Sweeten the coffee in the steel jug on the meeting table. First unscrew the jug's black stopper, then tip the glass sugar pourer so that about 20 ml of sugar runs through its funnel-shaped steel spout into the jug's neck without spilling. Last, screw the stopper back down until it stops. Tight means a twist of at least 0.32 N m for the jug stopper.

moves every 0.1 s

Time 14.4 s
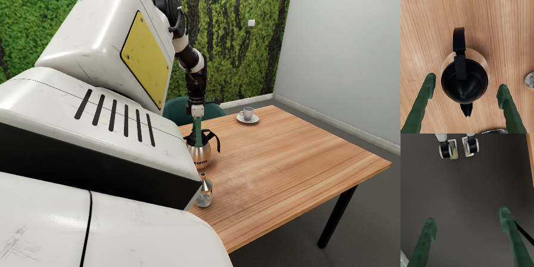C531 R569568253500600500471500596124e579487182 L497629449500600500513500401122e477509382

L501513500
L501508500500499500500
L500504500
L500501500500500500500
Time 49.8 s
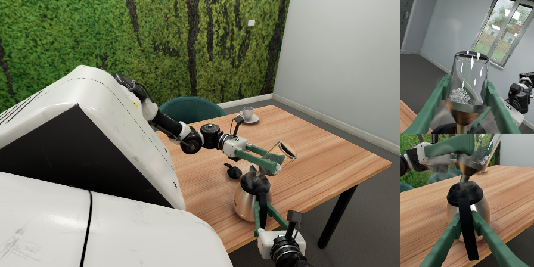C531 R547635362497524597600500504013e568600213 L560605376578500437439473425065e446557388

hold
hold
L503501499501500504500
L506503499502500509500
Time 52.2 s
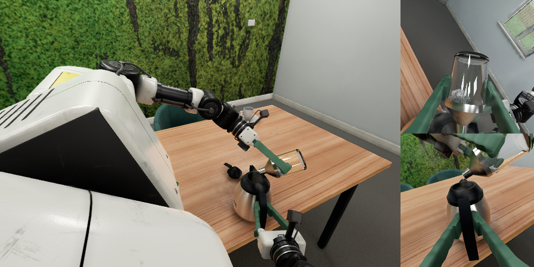C531 R547635362497524597600500503013e568600213 L568612378570543443473443423065e445548389

L505502512482488518500
L504503514480486520500
L501502514479485521500
L499501513478484520500
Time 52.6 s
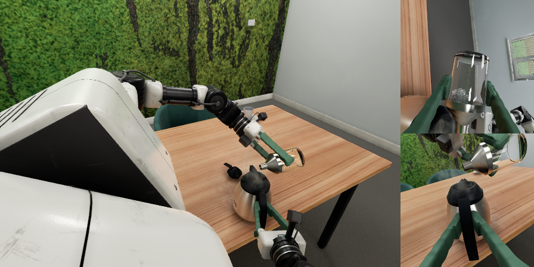C531 R547635362497524597600500503013e568600213 L569613383568546444503421439065e448554389

L498498511478484520500
L497495509478484519500
L496491507477484519500
L495487506477484519500
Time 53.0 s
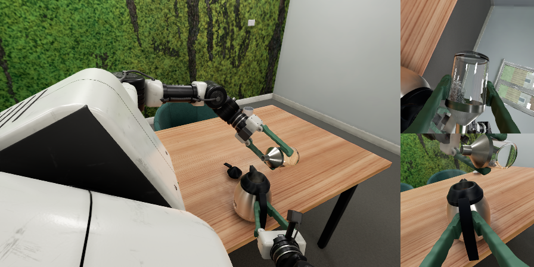C531 R547635362497524597600500504013e568600213 L568610387568547444543412479065e449554389

L493482505477485519500
L490481503477485518500
L482484502479485517500e483467496
L473487502480486517500e480463493
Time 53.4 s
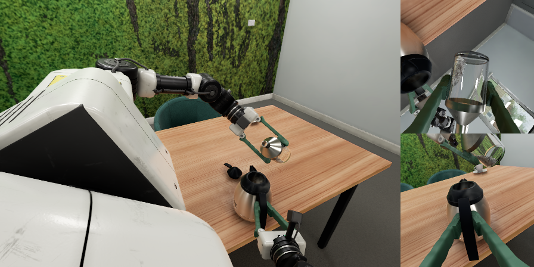C531 R547635362497524597600500504013e568600213 L563605388568547444563424513065e445546388

L462490504480486516500e476460490
L452495503479486517500e473460486
L449495503480488516500e476468486
L449499500482492516500e480480488
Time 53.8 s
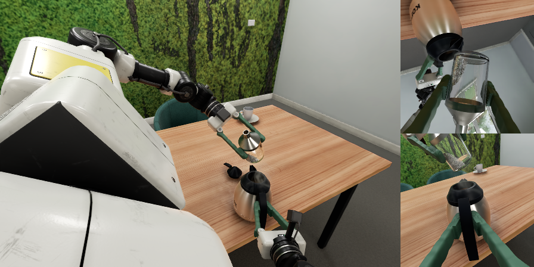C531 R547635362497524597600500503013e568600213 L542601390567547443574454549065e434530383

L454502498486499515500
L459507496489506514500
L469509496492510511500
L479509497495510507500
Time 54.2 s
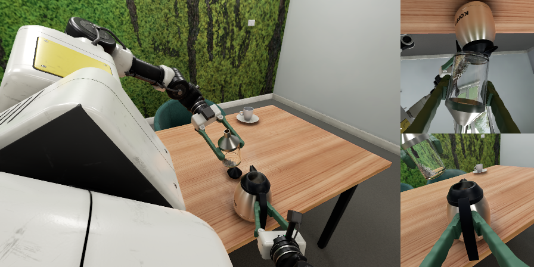C531 R547635362497524597600500503013e568600213 L527604389556549433583474550065e434525382

L484508496497510505500
L485508497497510505500
L485507497497509505500
L484507497497509505500
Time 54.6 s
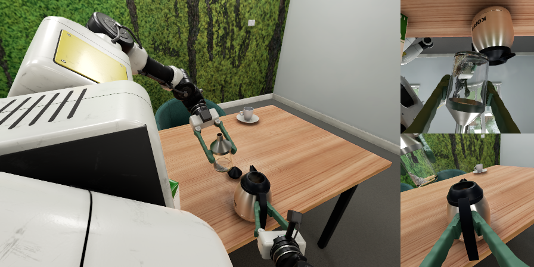C531 R547635362497524597600500503013e568600213 L519608387540549423591484537065e444523384

L484507497498509505500
L484507498498509505500
L483508497497510505500
L482511498497510505500
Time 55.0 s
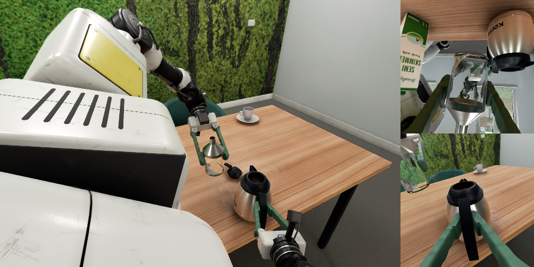C531 R547635362497524597600500503013e568600213 L513611386527549417596491526065e455521386

L481514498497510506500
L482518498498509505500
L486526498498507504500
L490533499499504503500
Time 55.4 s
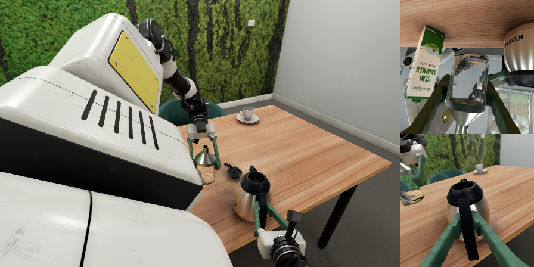C531 R547635362497524597600500504013e568600213 L505621385511547412599499512065e466525388

L494538500
L497538500
L498536500
L499533500
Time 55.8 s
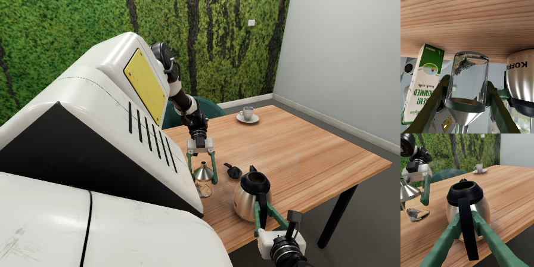C531 R547635362497524597600500504013e568600213 L504637385510546412599500511065e470538390

L499529500
L499524500
L499517500
L500511500
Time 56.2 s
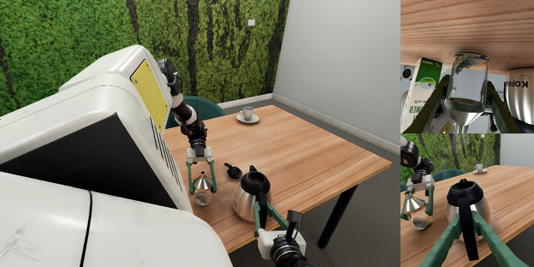C531 R547635362497524597600500504013e568600213 L503646385510547412599500512065e472547391

L500506500
hold
L500500501
hold
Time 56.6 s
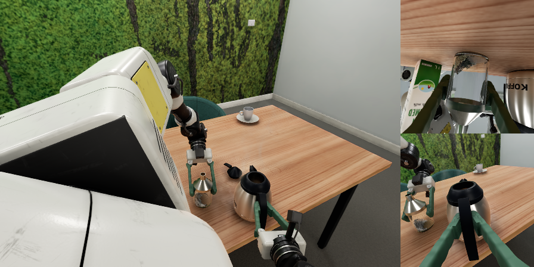C531 R548635362497524597600500504013e568600213 L503647385510547412599500512065e472548391

L500500500
hold
hold
hold
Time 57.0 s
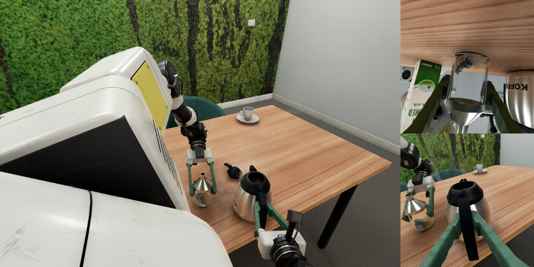C531 R547635362497524597600500504013e568600213 L503647385511547412599500512065e472548391

hold
hold
hold
hold
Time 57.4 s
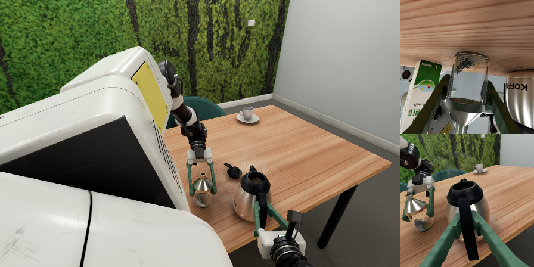C531 R547635362497524597600500504013e568600213 L503647385511547412599500512065e472548391

hold
hold
hold
hold
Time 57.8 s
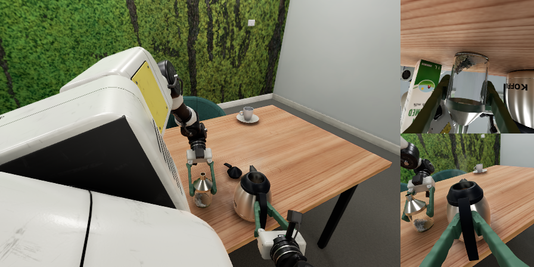C531 R547635362497524597600500504013e568600213 L503647385511547412599500512065e472548391

hold
hold
hold
hold
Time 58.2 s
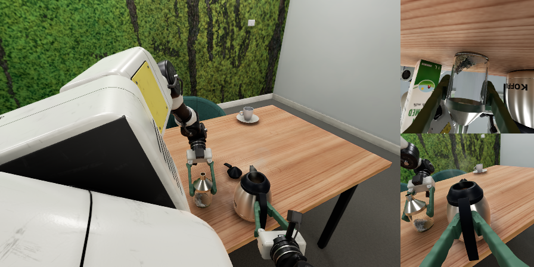C531 R547635362497524597600500504013e568600213 L503647385511547412599500512065e472548391

hold
hold
hold
hold
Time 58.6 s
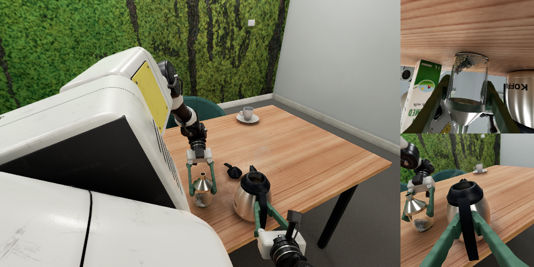C531 R547635362497524597600500504013e568600213 L503647385511547412599500512065e472548391

hold
L500501500500500500540
hold
hold
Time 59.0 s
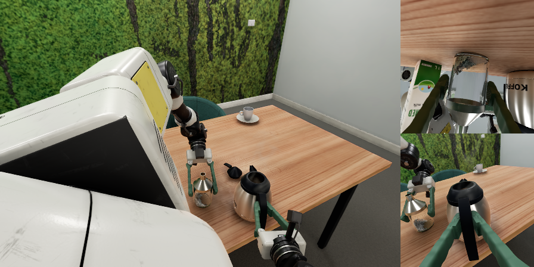C531 R547635362497524597600500503013e568600213 L503648385511547412599500512080e472548391

hold
hold
hold
hold
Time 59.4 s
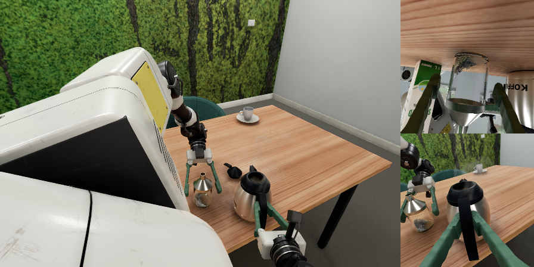C531 R547635362497524597600500503013e568600213 L503648385511547412599500512105e472548391

L500498503
L499495508
L498491516
L497487524
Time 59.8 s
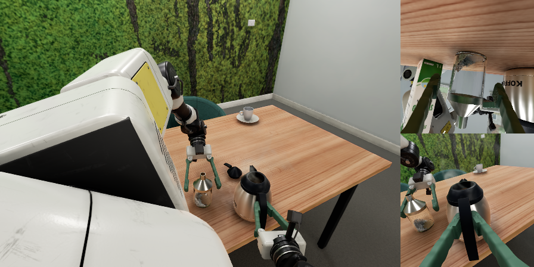C531 R547635362497524597600500503013e568600213 L503645390511547412599500512105e472549391

L498485529500500501500
L500484532502499503490
L504488529505496507500
L510492524508494510500
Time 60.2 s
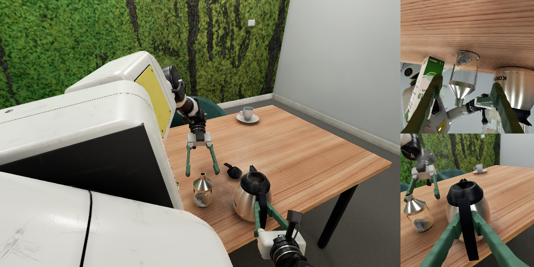C531 R547635362497524597600500503013e568600213 L504639403511552415598506516095e475551391

L515497518511492513500
L518501514513490516500
L520503511514487517500
L521504512516486517500
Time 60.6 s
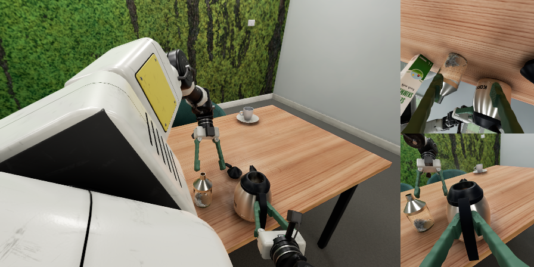C531 R547635362497524597600500503013e568600213 L510639409510567427592522532095e480541390

L521504513517485517500
L522504513517484516500
L522504513517482514500
L523503513517481513500
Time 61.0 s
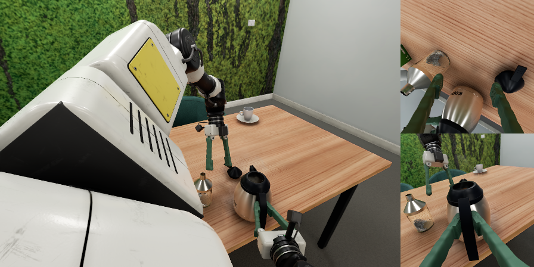C531 R547635362497524597600500503013e568600213 L520641414507585448574530560095e484529388

L522503513518481512500
L523503513518481511500
L523503513518480509500
L523503513518479508500e509487494
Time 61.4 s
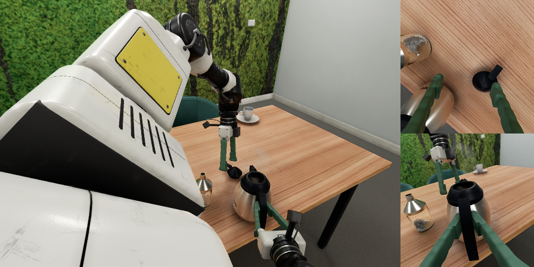C531 R547635362497524597600500504013e568600213 L531643421504597477544519588095e487523385

L521502512517480506500e511489494
L519501511515482504500
L515501508512486503500
L509501506508491502500
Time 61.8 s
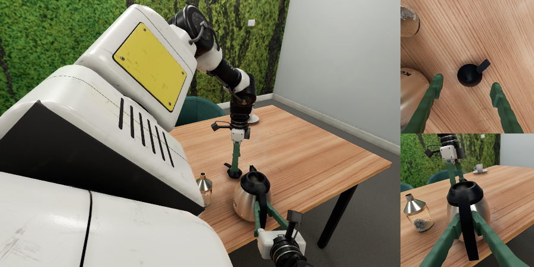C531 R547635362497524597600500504013e568600213 L538643425500600497521503598095e492519383

L505501503504495501500
hold
hold
L500500500
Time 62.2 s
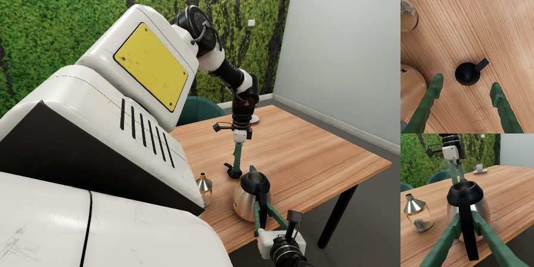C531 R547635362497524597600500504013e568600213 L539643425500600499518501598095e493519383

hold
hold
hold
hold
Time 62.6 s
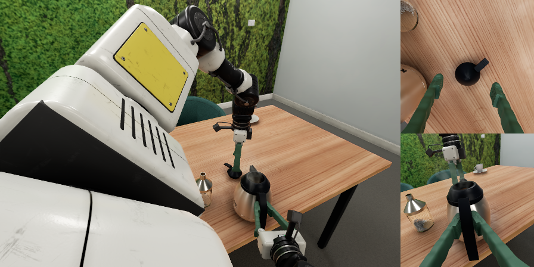C531 R547635362497524597600500504013e568600213 L539643425500600499518501598095e493519383

hold
hold
hold
hold
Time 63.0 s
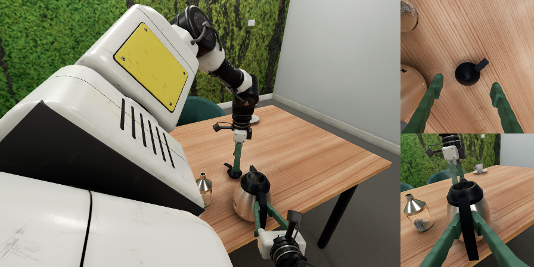C531 R547635362497524597600500504013e568600213 L539643425500600499518501598095e493519383

hold
hold
hold
hold
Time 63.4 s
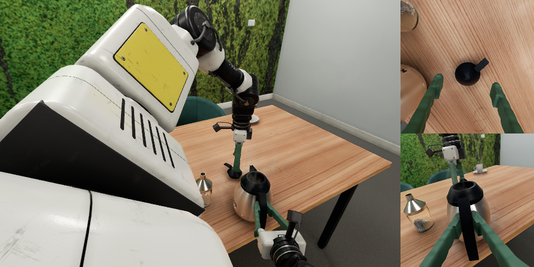C531 R547635362497524597600500504013e568600213 L539643425500600499518501598095e493519383

L500504500501500500487
L499509500501501500500
L498516500500502500500
L498520501500502500500
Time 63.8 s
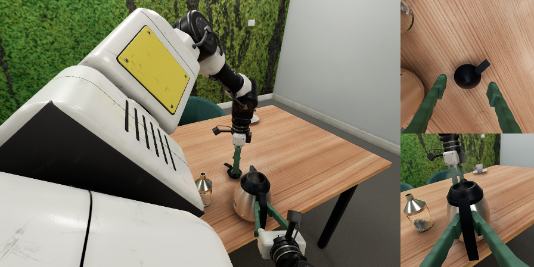C531 R547635362497524597600500504013e568600213 L538647425500600500520500598082e494521383

L498522501
L498519500501501499500
L499515499
L499512500500501500500
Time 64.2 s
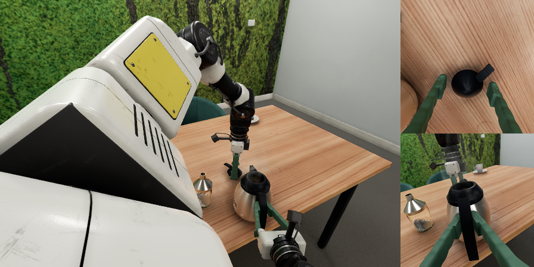C531 R548635362497524597600500504013e568600213 L538656425500600501521499598082e495527384

L500509500
L501505500
L500502500
hold
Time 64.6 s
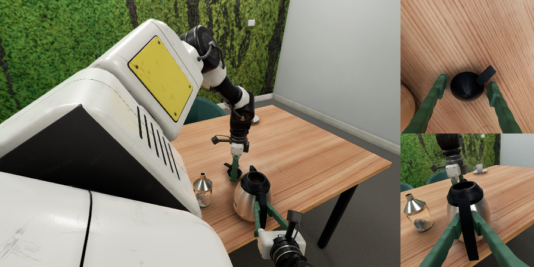C531 R547635362497524597600500504013e568600213 L538658425500600500522500598082e496529384

hold
L501500500500500500460
L500500500500500500460
L500500500500500500460
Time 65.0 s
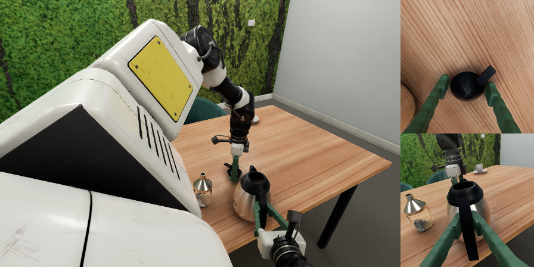C531 R547635362497524597600500504013e568600213 L538658425500600500522500598067e496529384

L500500500500500500460
L500499500500500500460
L500499500500500500490
L500500500500500500490
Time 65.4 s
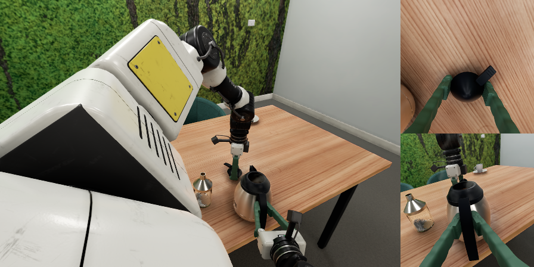C531 R547635362497524597600500504013e568600213 L538658426500600500522500598060e496529384

L500500500500500500490
hold
L500496500
L500492500
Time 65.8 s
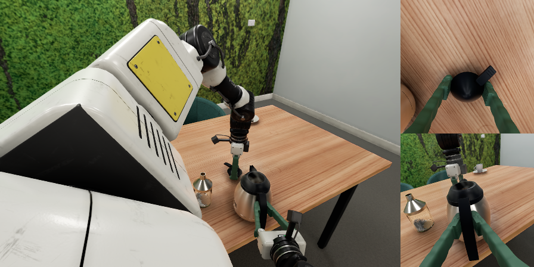C531 R547635362497524597600500504013e568600213 L538657426500600500522500598059e496528384

L500491500
L500492500
L500495500
hold
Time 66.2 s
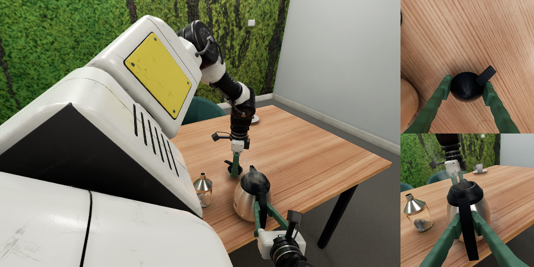C531 R547635362497524597600500504013e568600213 L538654426500600500522500598059e495526384

hold
hold
hold
hold
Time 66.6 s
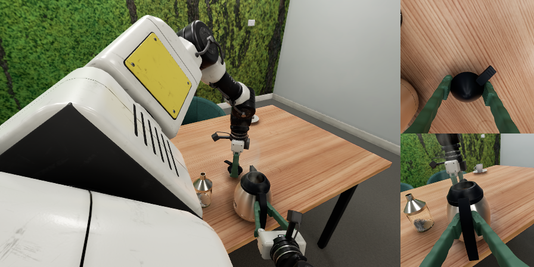C531 R547635362497524597600500504013e568600213 L538655426500600500522500598059e495526384

hold
hold
hold
hold
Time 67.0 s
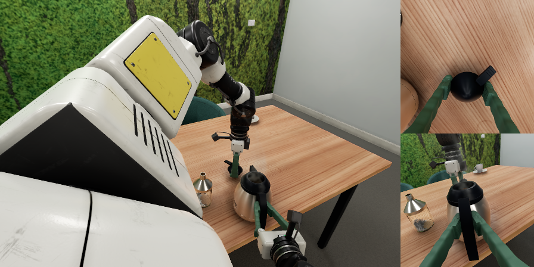C531 R547635362497524597600500504013e568600213 L538655426500600500522500598059e495526384

hold
hold
hold
L500493500500498500500
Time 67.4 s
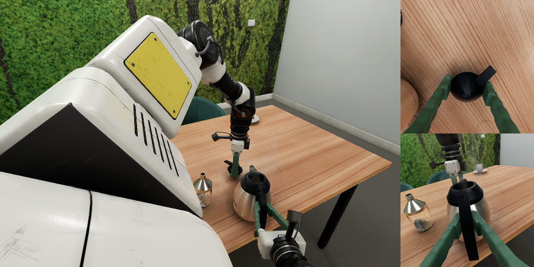C531 R547635362497524597600500504013e568600213 L538655426500600500522500598059e495526384

L500485499500496500500
L500474498500493500500
L500465497500489500500
L502458492500484500500
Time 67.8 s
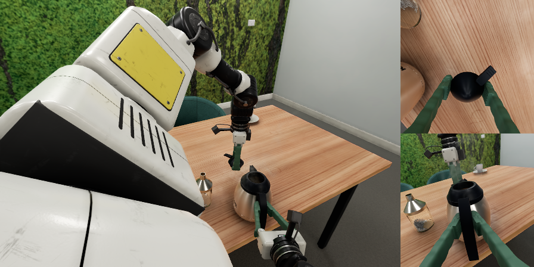C531 R547635362497524597600500504013e568600213 L538644425500600501511499599059e491520384

L503455486499480500500
L503454482499477501500e487473492
L504455480499476501500
L505459475500475501500
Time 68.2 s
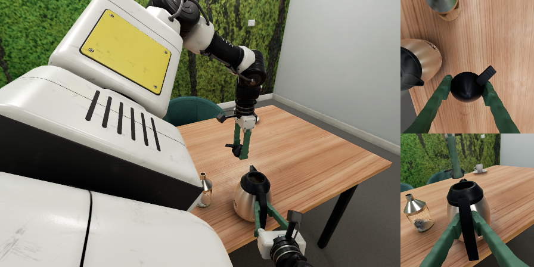C531 R547635362497524597600500504013e568600213 L539623417501600501474499597059e484509381

L506467470499475501500
L508479462499476500500
L509490456499477500500
L509496452499477500500
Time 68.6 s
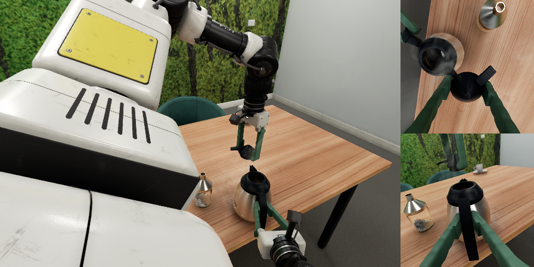C531 R547635362497524597600500503013e568600213 L543615400500600501442500581059e479504380

L510498451499478500500
L509501456499481500500
L508504465499485500500
L505508478499490500500
